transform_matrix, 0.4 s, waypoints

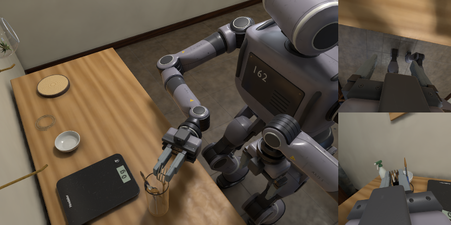R 576 89 202, 86 51 6, 51 -86 -3, 23. L 345 194 120, 0 0 -100, 0 -100 0, 94. Camera 727 379 787, -33 -58 -75, -86 50 0
right matrix: -0.039 0.509 0.860 0.576 -0.060 -0.860 0.506 0.089 0.997 -0.032 0.064 0.202; gripper: 0.023
left matrix: 1.000 0.001 0.000 0.345 0.001 -1.000 0.000 0.194 0.000 0.000 -1.000 0.120; gripper: 0.094

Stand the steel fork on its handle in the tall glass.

right matrix: -0.039 0.509 0.860 0.576 -0.060 -0.860 0.506 0.089 0.997 -0.032 0.064 0.190; gripper: 0.000
